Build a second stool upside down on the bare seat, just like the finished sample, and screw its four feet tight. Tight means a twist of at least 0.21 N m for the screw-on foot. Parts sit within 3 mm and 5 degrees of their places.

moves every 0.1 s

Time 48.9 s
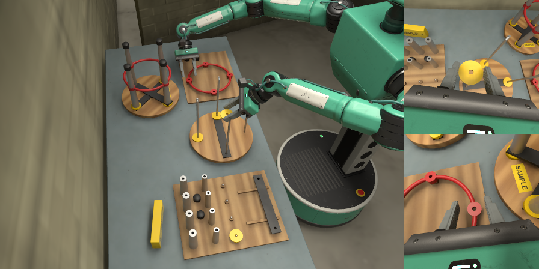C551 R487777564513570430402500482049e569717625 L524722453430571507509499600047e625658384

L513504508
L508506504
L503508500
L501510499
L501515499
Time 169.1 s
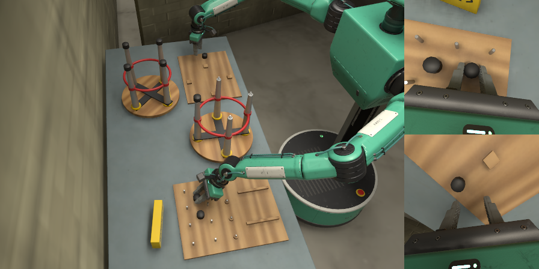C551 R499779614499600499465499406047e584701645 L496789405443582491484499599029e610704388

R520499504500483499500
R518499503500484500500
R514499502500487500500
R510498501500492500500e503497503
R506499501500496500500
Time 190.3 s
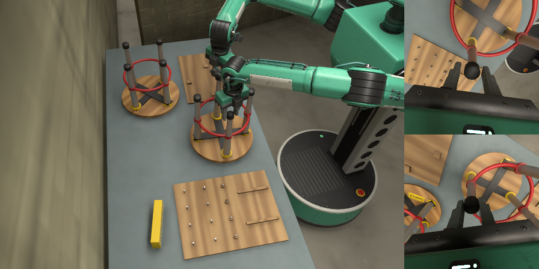C551 R520726505501600499571499430028e555678592 L528728455500600501588499548041e609650412

hold
hold
hold
R501501501501504500500 L500499499500504500500
R501501501501523500500 L501500499500523501500
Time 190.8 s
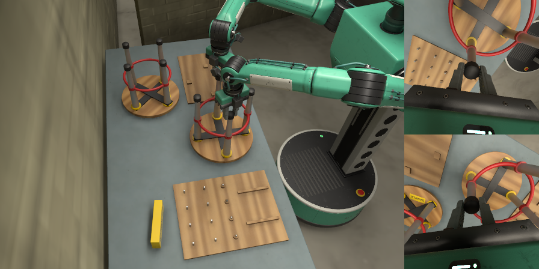C551 R520726505501600499566499425028e555678591 L528728455501600501591499542028e609651412

R501501501501544500500 L501500499500544501500
R501501501501553500500 L500500499500553500500e495515494
R501501501501554500500 L500500499500554500500
R501501501501555500500e501493496 L500500499500555501500
R501501500501556500500 L500500499500555501500
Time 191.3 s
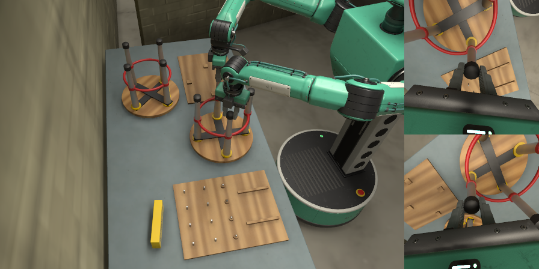C551 R520726505500600498473498404028e556675591 L528728455501600501584500446028e608657407

R501501500501556500500 L500500499500555500500e496513496
R501501500501555499500 L500500500500555500500
R500501501501555499500 L500500500500555501500e496513496
R500501501501555499500e501491494 L500500500500555500500
R500501501501555499500 L500500500500556500500
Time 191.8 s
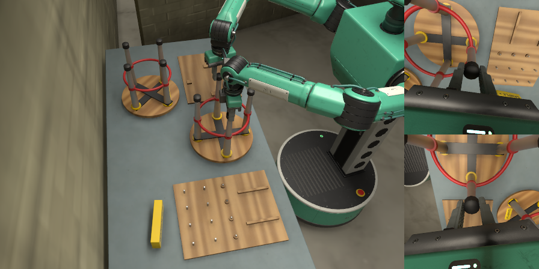C551 R520726505500600498403499475028e557671591 L528727455501600500496500400028e606663404

R500501501501555499500 L500501500501555500500e497512497
R500501501501555499500 L500501500500554500500
R500501501501556499500 L500501500500555500500
R500501501501555499500e502491495 L500501500501555500500e497511498
R500501501500555499500 L500501500501555500500
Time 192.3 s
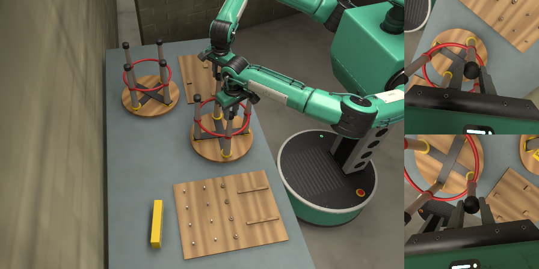C551 R520726505500600499429500571028e558666590 L528727455500600500412500453028e606668402

R500501501500555500500 L500501500500555500500e497510499
R500501501500555500500 L500501501500555500500
R500501502500555500500 L500501501500555500500e497510500
R500501502500555500500 L501501501500555500500
R500501502500555500500e503489494 L501501501500555500500e497509500
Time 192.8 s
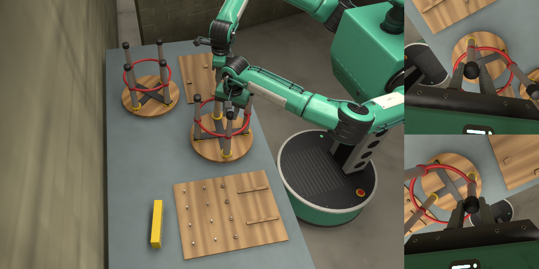C551 R520727505500600499525501597028e560661589 L528727455500600500415500552028e605673400

R500500502500555500500 L501501501500555500500
R500500502500555500500 L501501500500555500500e497508501
R500500502501555500500 L501501500500555499500
R500500502501555500500e504488492 L501501500500555500500e497508501
R501500502500551500500 L501501500500551500500
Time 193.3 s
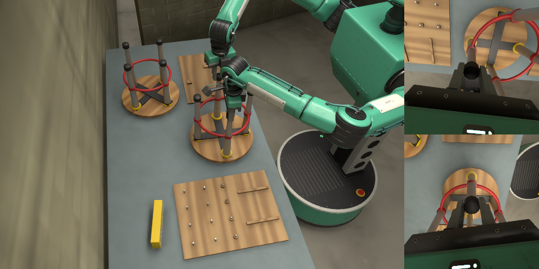C551 R520727505500600499596500528028e562654586 L528727455500600501501499600028e604676400

R500500502501532500500 L501501500500532500500
R500500502501512500500
hold
L501501500500500500500
R500500502500500500511 L501501500500500500511
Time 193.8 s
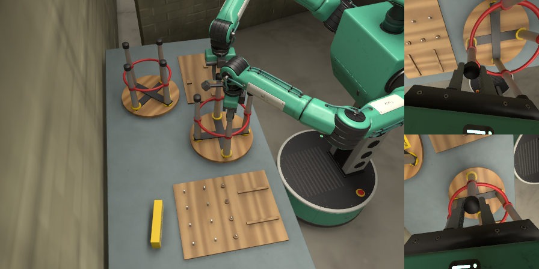C551 R520727505500600499600500509028e563652586 L528727455500600501520499598029e604678400

hold
hold
R502499500
R502498499500496500500 L502498500500496500500
R502498499500477500500 L502498500500477500500e499496503
